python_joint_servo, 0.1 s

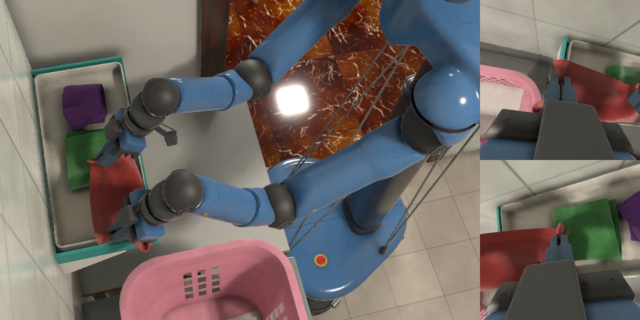R joints -26 56 76 -10 -95 25, 736 67 1228, 61 10 -79, 0 -99 -13, 4. L joints 6 52 92 7 -108 0, 736 255 1259, 61 -6 -79, 0 -100 7, 7. Torso joints 729. Base. Camera 680 728 2514, -16 -41 -90, -97 24 6
right.servo_j([-0.462, 0.973, 1.330, -0.180, -1.660, 0.434])
right.gripper.move(0.004)
left.servo_j([0.100, 0.911, 1.613, 0.123, -1.878, 0.004])
left.gripper.move(0.007)
torso.move(0.729)
base.move(0.000, 0.000, 0.000)

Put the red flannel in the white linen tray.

right.servo_j([-0.486, 1.040, 1.128, -0.158, -1.546, 0.497])
right.gripper.move(0.000)
left.servo_j([0.146, 0.964, 1.486, 0.134, -1.838, -0.058])
left.gripper.move(0.000)
